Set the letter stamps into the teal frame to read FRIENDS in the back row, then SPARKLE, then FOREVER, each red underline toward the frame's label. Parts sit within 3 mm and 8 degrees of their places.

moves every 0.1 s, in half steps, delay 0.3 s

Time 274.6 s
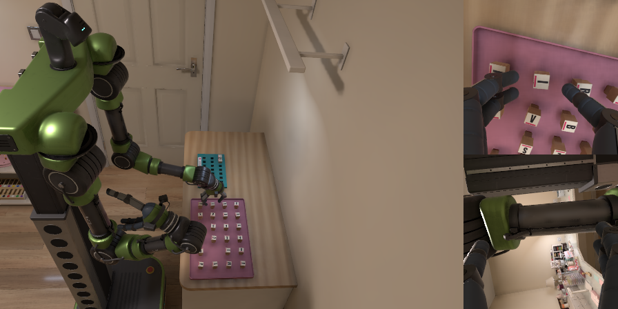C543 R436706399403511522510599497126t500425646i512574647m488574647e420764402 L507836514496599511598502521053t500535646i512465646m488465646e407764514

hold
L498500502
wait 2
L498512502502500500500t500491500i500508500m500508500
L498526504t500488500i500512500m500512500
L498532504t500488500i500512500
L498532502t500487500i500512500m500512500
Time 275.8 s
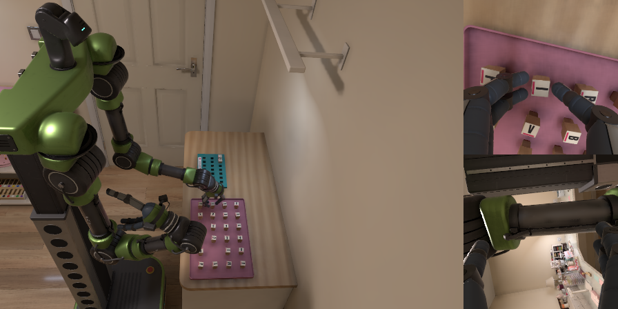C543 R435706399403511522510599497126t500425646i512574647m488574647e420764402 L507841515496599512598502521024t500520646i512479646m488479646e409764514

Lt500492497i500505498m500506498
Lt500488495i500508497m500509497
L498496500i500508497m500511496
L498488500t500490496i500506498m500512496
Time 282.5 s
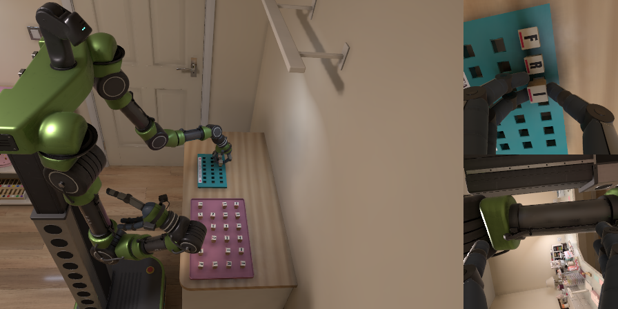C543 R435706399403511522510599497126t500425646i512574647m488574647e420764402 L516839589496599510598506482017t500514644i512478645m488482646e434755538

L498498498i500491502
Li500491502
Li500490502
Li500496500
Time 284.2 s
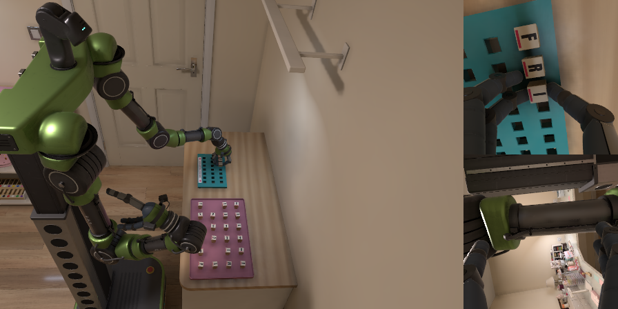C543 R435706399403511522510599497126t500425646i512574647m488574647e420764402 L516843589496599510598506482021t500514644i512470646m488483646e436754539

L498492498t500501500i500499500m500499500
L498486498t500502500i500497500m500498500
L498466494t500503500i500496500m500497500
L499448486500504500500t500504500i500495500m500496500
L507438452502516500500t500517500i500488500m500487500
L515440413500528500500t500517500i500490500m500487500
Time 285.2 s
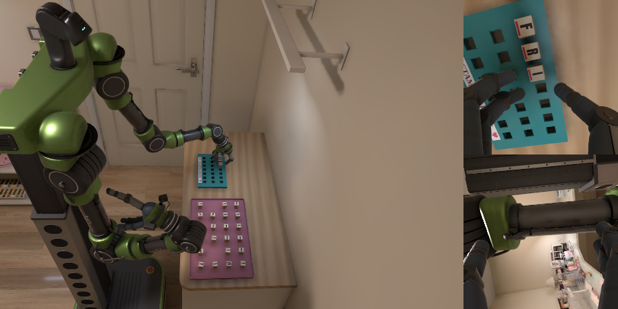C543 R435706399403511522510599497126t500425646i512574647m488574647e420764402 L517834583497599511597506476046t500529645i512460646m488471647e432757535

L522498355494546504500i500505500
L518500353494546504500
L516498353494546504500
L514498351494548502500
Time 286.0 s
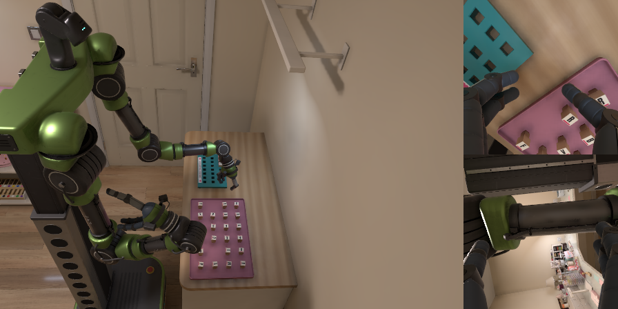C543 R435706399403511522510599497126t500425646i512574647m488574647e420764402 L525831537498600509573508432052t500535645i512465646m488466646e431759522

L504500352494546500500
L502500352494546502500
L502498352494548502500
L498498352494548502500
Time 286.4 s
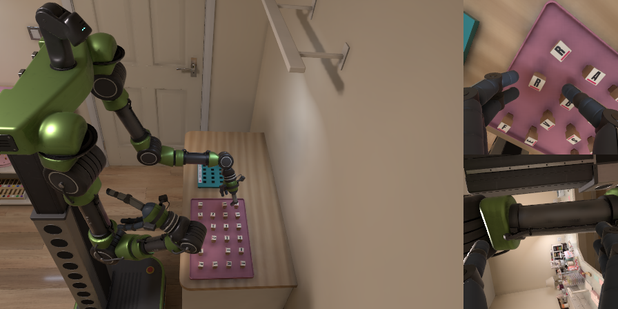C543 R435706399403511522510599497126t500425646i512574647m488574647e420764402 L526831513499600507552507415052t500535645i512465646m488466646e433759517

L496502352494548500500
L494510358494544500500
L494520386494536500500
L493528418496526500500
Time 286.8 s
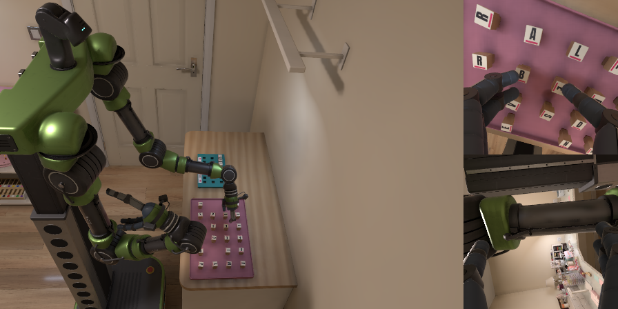C543 R435706399403511522510599497126t500425646i512574647m488574647e420764402 L527831489499600505528505404052t500535645i512465646m488466646e438757511

L495524454
L497514480498508500500
hold
hold
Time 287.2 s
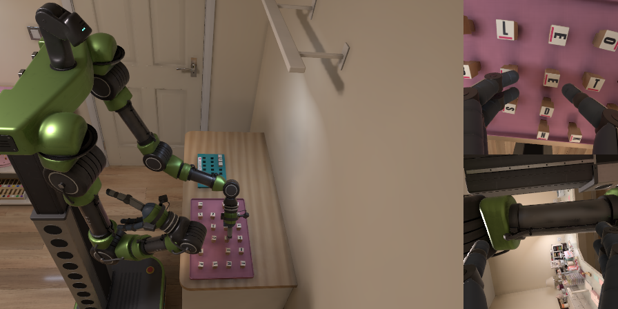C543 R435706399403511522510599497126t500425646i512574647m488574647e420764403 L527834469500600503507503400052t500535645i512465646m488466646e445753505

hold
hold
L498498500
L498500500t500496500i500504500m500504500
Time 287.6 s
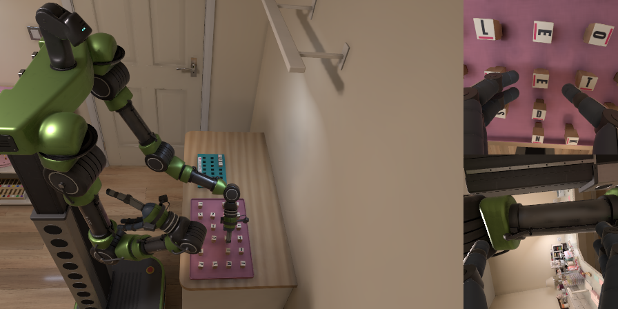C543 R435706399403511522510599497126t500425646i512574647m488574647e420764402 L526836467500600502503502400052t500535645i512465646m488466646e446752503

L498512500t500489500i500512500m500512500
L498524502t500489500
L498530502t500489500i500512500m500512500
L498530502500500498500t500489500i500512500m500512500
L498522502t500499500i500501500m500501500
Lt500495499i500504499m500505499
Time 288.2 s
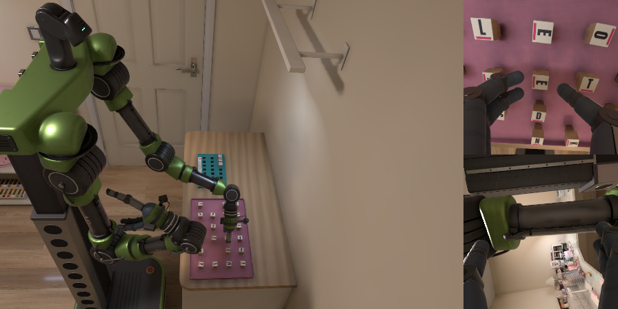C543 R435706399403511522510599497126t500425646i512574647m488574647e420764402 L526838466499600502504502400036t500527645i512474646m488474647e447752503

Lt500501500i500502500m500501500
Lt500495499i500505499m500505499
L498500500t500491497i500508498m500508498
Lt500487496i500509497m500510497
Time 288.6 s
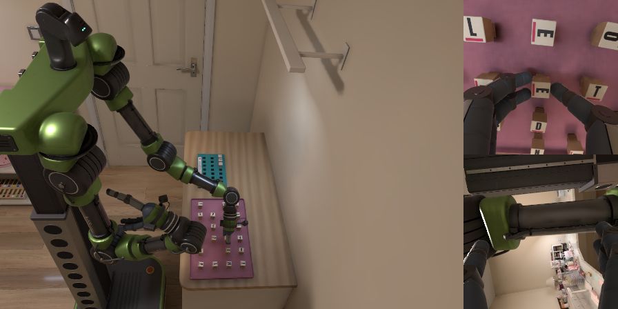C543 R436706399403511522510599497126t500425646i512574647m488574647e420764402 L526842467500600502504502400022t500520645i512481646m488481647e449751503

L498496500
L498488502i500509497
L498468502
L498446508500496500500
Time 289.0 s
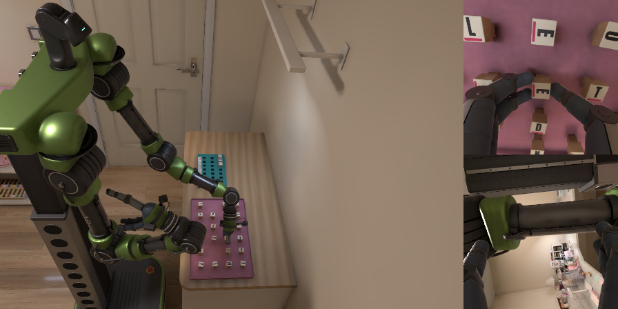C543 R435706399403511522510599497126t500425646i512574647m488574647e420764402 L526842467500600502504502400017t500518644i512483646m488484646e449751503

L498430534500486500500
L498428564502474502500
L499444594504462502500
L500468608506456504500
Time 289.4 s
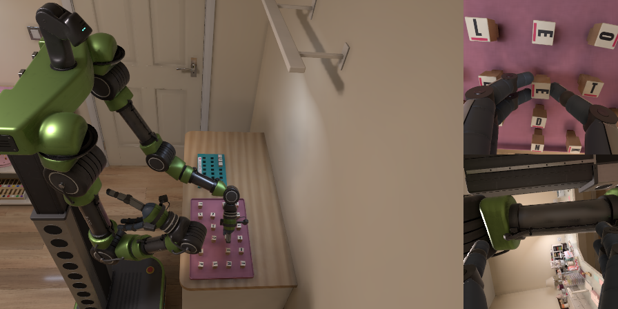C543 R436706399403511522510599497126t500425646i512574647m488574647e420764402 L527838467500600502504502400017t500517644i512483646m488484646e447752503

L499486616506454504500
L497494620506452504500
L495498620504452502500
L493500621504452502500
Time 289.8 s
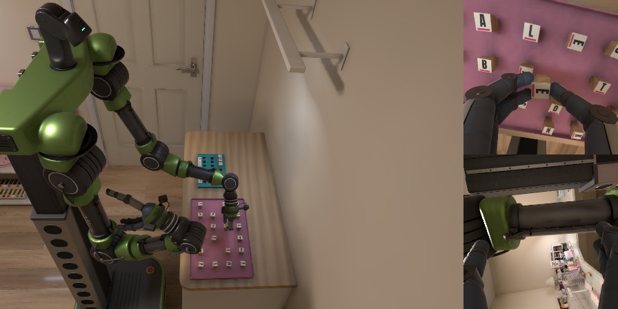C543 R435706399403511522510599497126t500425646i512574647m488574647e420764402 L527829479499600503521503402017t500517644i512483646m488484646e440756508

L493500619504452502500
L493498621504452502500
L491498619504452500500
L491498621504450500500
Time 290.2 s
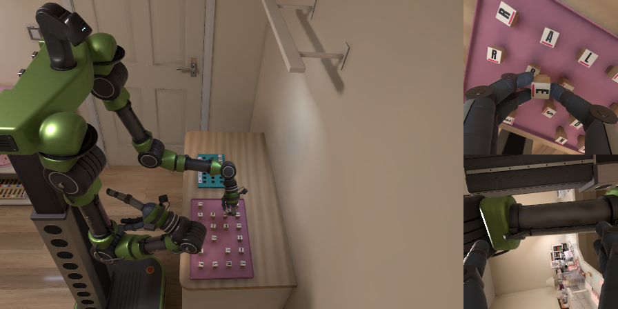C543 R436706399403511522510599497126t500425646i512574647m488574647e420764402 L526829498496600505546506412017t500517644i512483646m488484646e435758514

L487500619502450500500
L487498619502452498500
L485498619502452498500
L485498619502452496500
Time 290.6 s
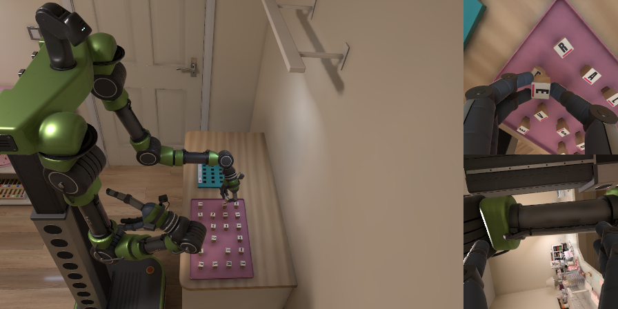C543 R435706399403511522510599497126t500425646i512574647m488574647e420764402 L525829518494600505568508427017t500517644i512483646m488484646e431759518

L483498619502452496500
L481500617502452496500
L481500617502452496500
L479500617502452496500
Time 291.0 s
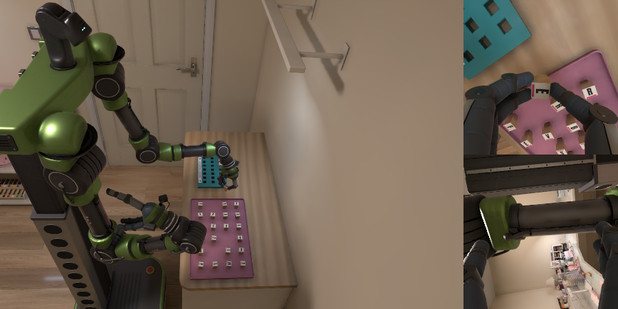C543 R435706399403511522510599497126t500425646i512574647m488574647e420764402 L523828537494600504585507448017t500517644i512483646m488484646e429760522

L479498617502452496500
L477500617500452496500
L477512617500452496500
L476528610500454496500
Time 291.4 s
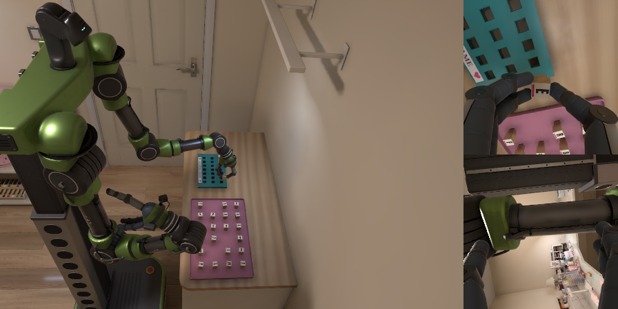C543 R435706399403511522510599497126t500425646i512574647m488574647e420764402 L521829556495600502596506473017t500517644i512483646m488484646e428760526

L483542581500466498500
L487550547500480500500
L493538520
hold
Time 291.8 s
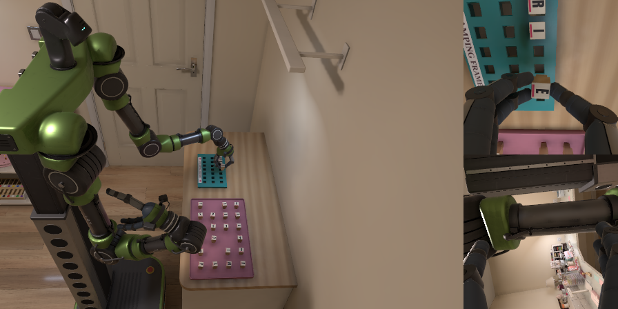C543 R435706399403511522510599497126t500425646i512574647m488574647e420764402 L517830574497600500600503500017t500517644i512483646m488484646e428759530

hold
hold
hold
hold
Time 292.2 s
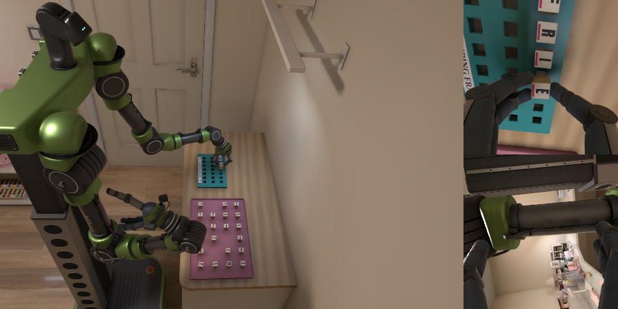C543 R436706399403511522510599497126t500425646i512574647m488574647e420764402 L516837581496600500600504508017t500517644i512483646m488484646e430758533

L500502498500504500500
L500504498500508500500
L500508498500508500500
L498510498500506500500
L498514498
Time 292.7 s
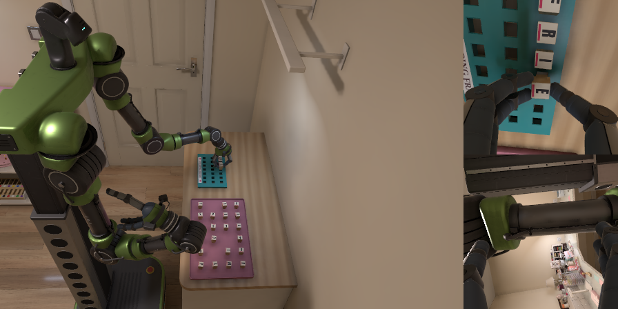C543 R435706399403511522510599497126t500425646i512574647m488574647e420764402 L516838581496600500600503508017t500517644i512483646m488484646e430758533

L498514498
L498514500
L498514498
L498514498
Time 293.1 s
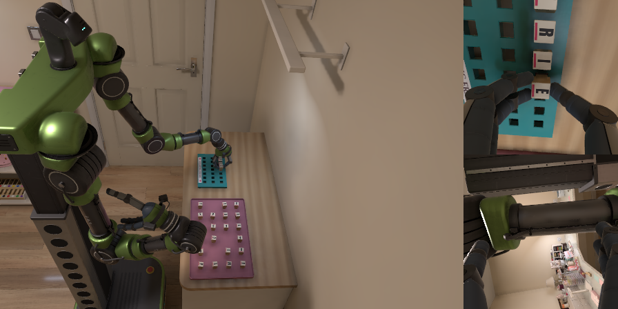C543 R435706399403511522510599497126t500425646i512574647m488574647e420764402 L516839580496600500600504504017t500517644i512483646m488484646e431757534

L498512498
hold
hold
hold
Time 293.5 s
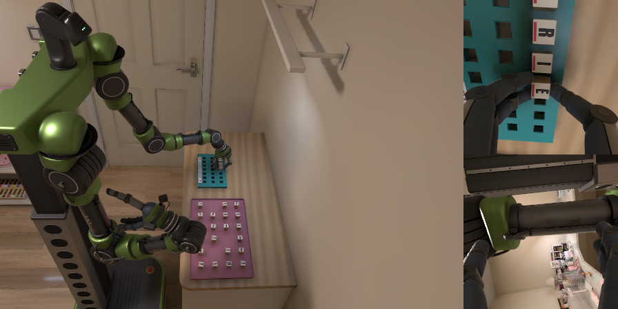C543 R435706399403511522510599497126t500425646i512574647m488574647e420764402 L516842580496600500600504504017t500517644i512483646m488484646e432757534

Lt500491497
L498498498t500496499i500504499m500504499
L498494498t500501500i500499500m500499500
L496486498t500502500i500498500m500498500
L498466496500500498500t500503500i500497500m500497500
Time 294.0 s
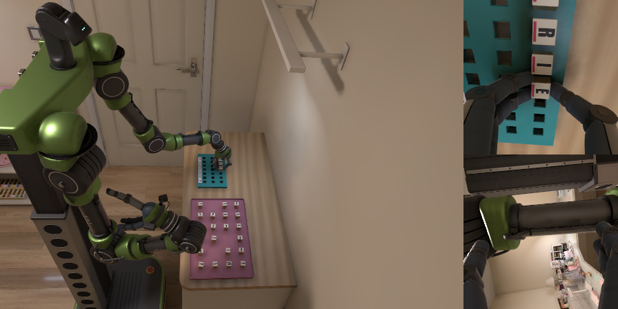C543 R435706399403511522510599497126t500425646i512574647m488574647e420764402 L516843580496600500600504504017t500517645i512483646m488484646e432757535

L500448492502502492500t500503500i500496500m500496500
L505442474503506480500t500509500i500491500m500490500
L511446453504510468500t500514500i500486500m500485500
L516462433506512458500
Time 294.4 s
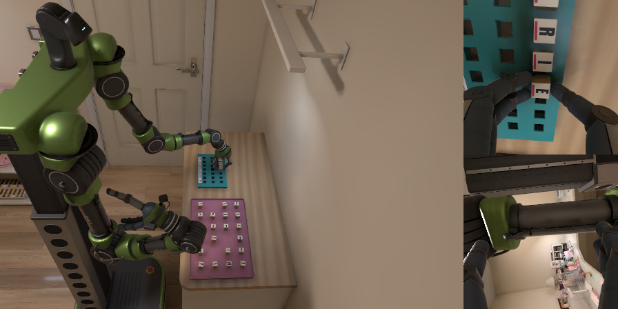C543 R436706399403511522510599497126t500425646i512574647m488574647e420764402 L516840580497600500600503504022t500520645i512481646m488481647e431757534

L520474421505512452500i500492500
L519488407503508450500t500504501
L520494395501504448500
L517498379499500450500
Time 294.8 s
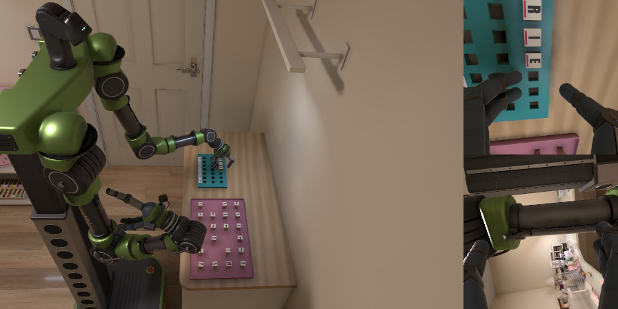C543 R435706399403511522510599497126t500425646i512574647m488574647e420764402 L518832573514599503599486499048t500533645i512468647m488468647e423761528

L513498367499494452500
L506494359498492458500
L496488356498488466500
L486488355495488476500
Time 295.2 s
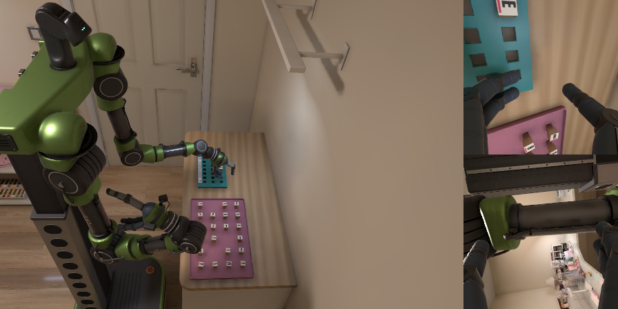C543 R435706399403511522510599497126t500425646i512574647m488574647e420764402 L523831555541591503591459496053t500536646i512466647m488466647e411764519

L480488353495488486500
L474492353494488492500
L470492355494490496500
L464498358492492506500
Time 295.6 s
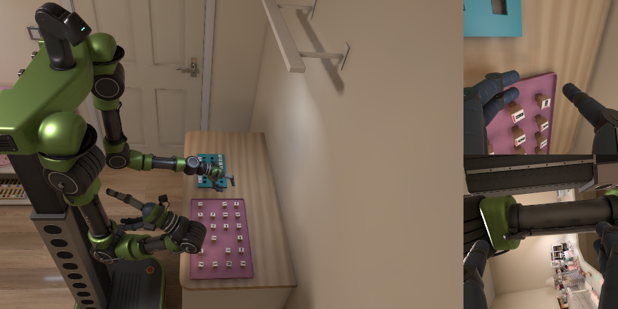C543 R435706399403511522510599497126t500425646i512574647m488574647e420764402 L523830532557582505582443501053t500536646i512466647m488466647e399764514

L458504360493492514500
L450512361491494527500
L444516363492496535500
L438512367492498542500
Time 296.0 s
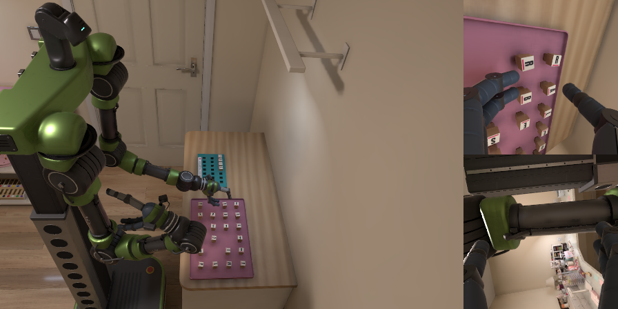C543 R435706399403511522510599497126t500425646i512574647m488574647e420764402 L519829509557582506581442508053t500536646i512466647m488466647e392764516

L437508373493502546500
L437502385493506550500
L440500397495512552500
L445506411497516552500
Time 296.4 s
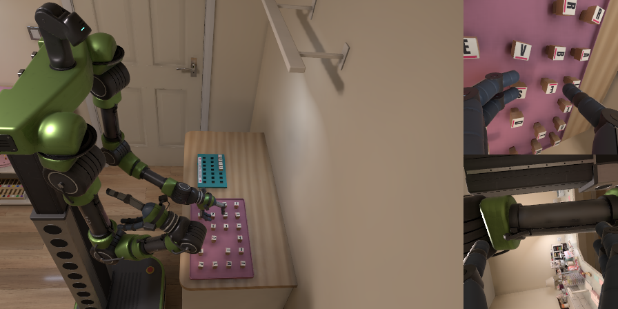C543 R435706399403511522510599497126t500425646i512574647m488574647e420764402 L510831487542591504590458513053t500536646i512466647m488466647e395764518

L452512423497518548500
L463520442498516540500
L472526460500514530500
L483520477
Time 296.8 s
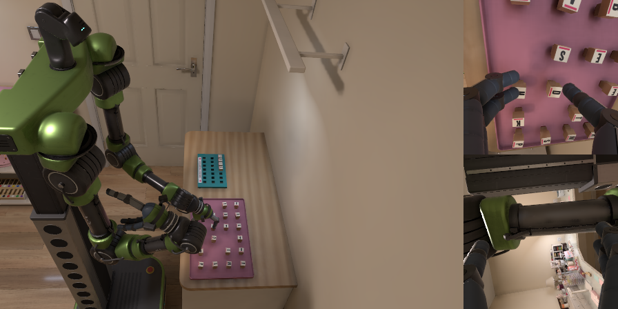C543 R435706399403511522510599497126t500425646i512574647m488574647e420764402 L500832471515599501599485508053t500536646i512466647m488466647e402764515

hold
hold
L498500500
hold
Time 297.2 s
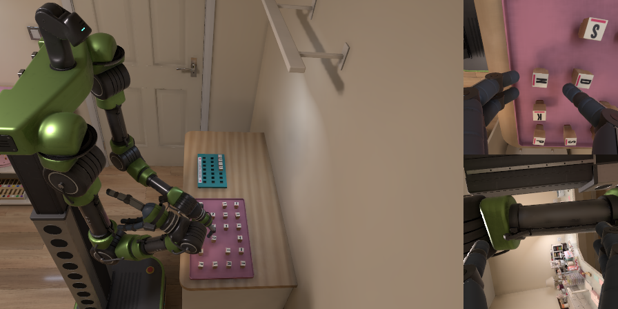C543 R436706399403511522510599497126t500425646i512574647m488574647e420764402 L496836464499600500600501501053t500536646i512466647m488466647e408764511

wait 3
L498500502
hold
hold
L498512504t500491500i500508500m500509500
L500524506t500488500i500512500m500512500
L500532506t500487500i500512500m500512500
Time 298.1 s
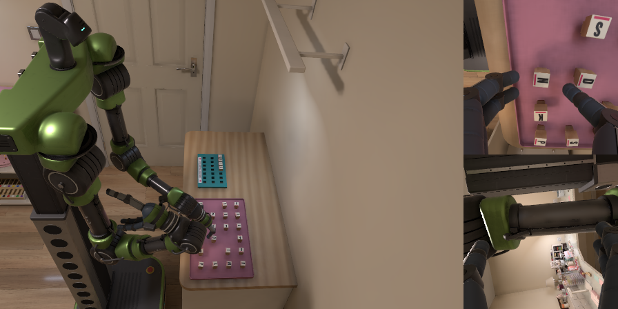C543 R435706399403511522510599497126t500425646i512574647m488574647e420764402 L495836464499600500600501500053t500536646i512466647m488466647e408764511

L500530504t500487499i500512500m500513500
L498522502t500496499i500502500m500502500
L498514500t500494498i500504499m500504499
Lt500497500i500503500m500504500
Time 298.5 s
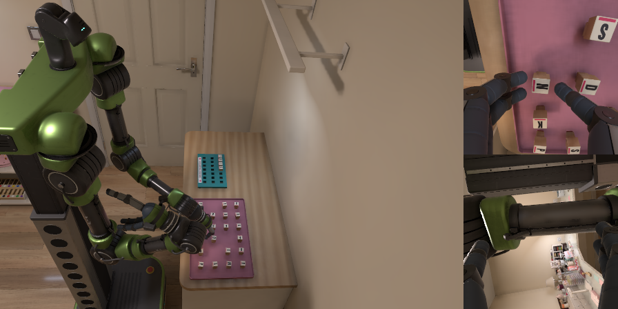C543 R435706399403511522510599497126t500425646i512574647m488574647e420764402 L496840464498600500600502500030t500524646i512477647m488477647e408764510

Lt500496500i500505500m500505500
Lt500502501i500501500m500501500
Lt500497499i500502499m500502499
L498496502t500491496i500505497m500506497
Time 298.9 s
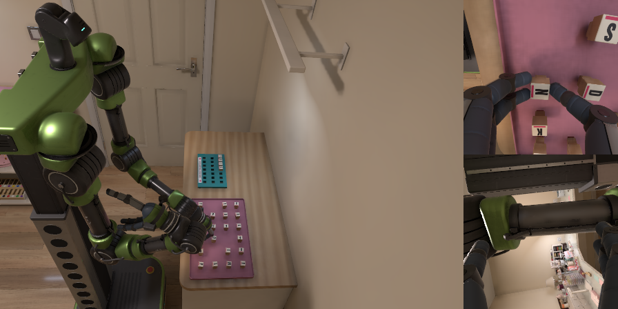C543 R435706399403511522510599497126t500425646i512574647m488574647e420764402 L496842464499600500600501500020t500518645i512481646m488482647e409764510

L498488502t500487495i500508497m500508497
L498466502498500500500m500508497
L500446504498500496500i500509498m500509497
L509432518495496482500
L520434537496492468500i500509497
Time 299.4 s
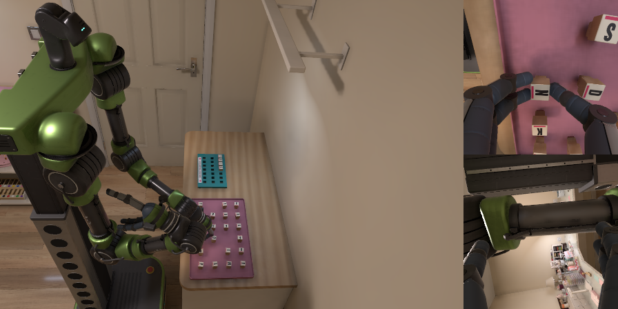C543 R436706399403511522510599497126t500425646i512574647m488574647e420764402 L496842464499600500600501500017t500517644i512482646m488483646e409764510

L533448556496488458500
L544468572499484452500
L551484585501484450500
L556492597503488450500
